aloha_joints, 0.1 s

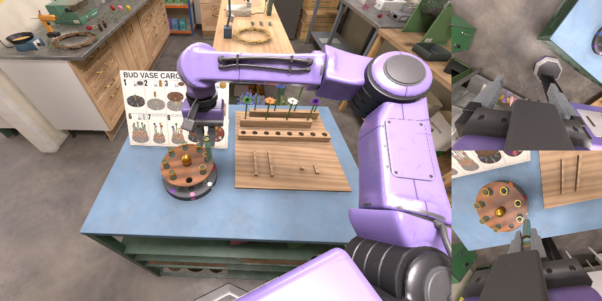R joints 118 37 74 99 -34 -107 118, 488 -126 239, -1 -1 -100, -42 -91 1, 19. L joints 161 -17 -59 91 63 -115 -18, 374 453 443, 0 0 -100, 0 -100 0, 94. Torso joints 823. Base. Head -23 50. Camera 122 -30 636, 60 -25 -76, -38 -92 0
[2.815, -0.298, -1.031, 1.582, 1.094, -1.999, -0.309, 1.00, 2.063, 0.641, 1.285, 1.734, -0.585, -1.870, 2.062, 0.20, 0.823, 0.000, 0.000, 0.000, -0.393, 0.867]

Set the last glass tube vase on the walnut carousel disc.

[2.814, -0.298, -1.030, 1.582, 1.094, -2.000, -0.308, 1.00, 2.005, 0.475, 1.298, 1.676, -0.636, -1.780, 2.120, 0.15, 0.824, 0.000, 0.000, 0.000, -0.392, 0.866]
